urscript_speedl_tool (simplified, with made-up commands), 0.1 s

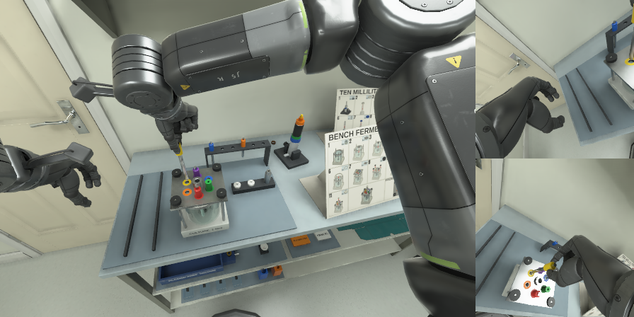R -142 285 356, 0 100 -1, -4 1 100, 6, tips 15 31 124, 16 58 126, 7 45 63, -10 43 56, -22 42 51. L -334 349 260, 0 100 0, 30 1 -96, 40, tips 15 -19 124, 24 -74 126, 6 -74 125, -10 -40 66, -21 -39 59. Base. Head -13 41. Camera 1405, 1 68 73, 100 -1 0

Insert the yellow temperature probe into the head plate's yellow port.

right: speedl(in_tool([-0.005, 0.004, 0.005, 0.05, 0.05, 0.01]), a=5)
right: rq_move(255)
right: set_thumb([0.000, 0.000, 0.000])
right: set_index([0.000, 0.000, 0.000])
right: set_middle([0.000, 0.000, 0.000])
right: set_ring([0.000, 0.000, 0.000])
right: set_little([0.000, 0.000, 0.000])
left: speedl(in_tool([0.000, 0.000, 0.000, 0.00, 0.00, 0.00]), a=5)
left: rq_move(150)
left: set_thumb([0.000, 0.000, 0.000])
left: set_index([0.000, 0.000, 0.000])
left: set_middle([0.000, 0.000, 0.000])
left: set_ring([0.000, 0.000, 0.000])
left: set_little([0.000, 0.000, 0.000])
set_base([0.000, 0.000, 0.00])
set_head([0.00, 0.00])
